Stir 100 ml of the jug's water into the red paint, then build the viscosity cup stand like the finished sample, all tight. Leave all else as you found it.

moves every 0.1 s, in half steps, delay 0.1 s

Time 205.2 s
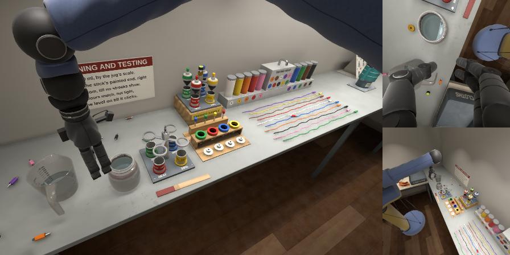C539 R437618344500600499576499435042t500467676i515532678m485532678e528486379

R478532588502424501500e495500497
R479528589502422501500
R478510591502422501500
R479502589502424501500
R479524584502426501500e489530503
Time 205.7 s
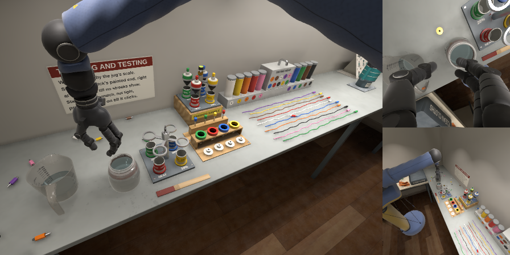C539 R431624368500600499600500500042t500467676i515532678m485532678e526484377

R482560576502432501500e486574513
R486590563502446501500e482594513
R489602546502458501500e477592506
R492600527502472501500e484594505
R496586512504486502500e488590505
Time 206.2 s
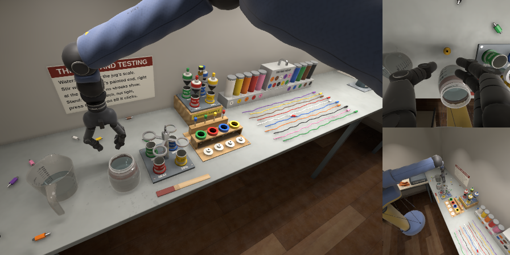C539 R427646384501600499589500545042t500467676i515532678m485532678e522505379

R502562501e492562502
R501538498502498501500
R500522496
R500508496
R500502496
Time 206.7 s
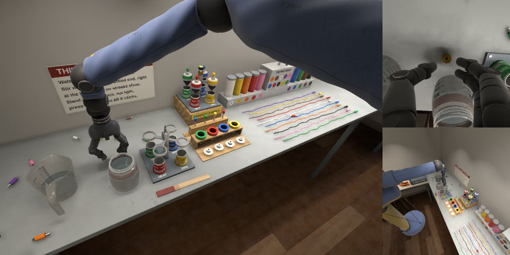C539 R428657385500600500588500547042t500467676i515532678m485532678e521513379

hold
hold
R499496497
hold
hold
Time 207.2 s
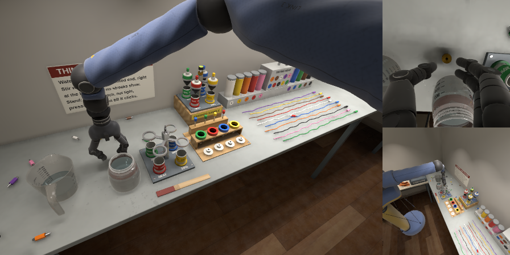C539 R427657385500600500588500547042t500467676i515532678m485532678e520513379

R499496497
hold
R499496497
hold
hold
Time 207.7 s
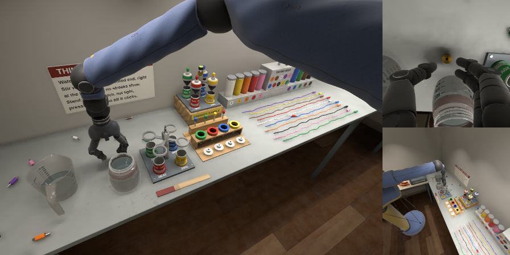C539 R427657385500600500588500547042t500467676i515532678m485532678e520513379

R498510499
R497524501
R496538503
R496542503
R499534502
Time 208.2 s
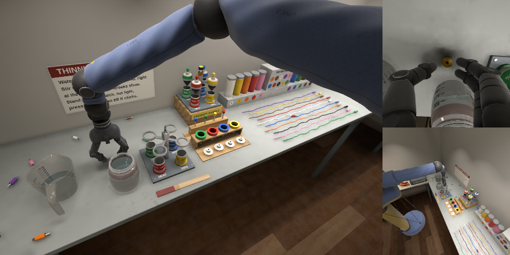C539 R427665386501600499588500547042t500467676i515532678m485532678e518519378

R500516500
R501506498
R502506496
hold
hold
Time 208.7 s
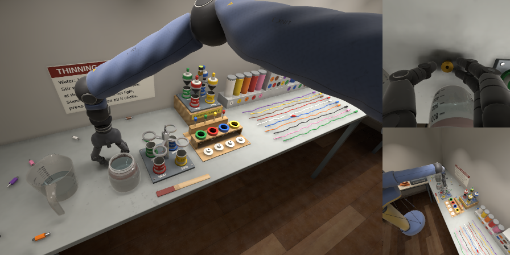C539 R427668386500600500588500547042t500467676i515532678m485532678e518521378

hold
Rt500503501i500495500m500496500
Rt500504501m500495500
Rt500504500i500495500m500495500
Rt500506500i500495500m500495500
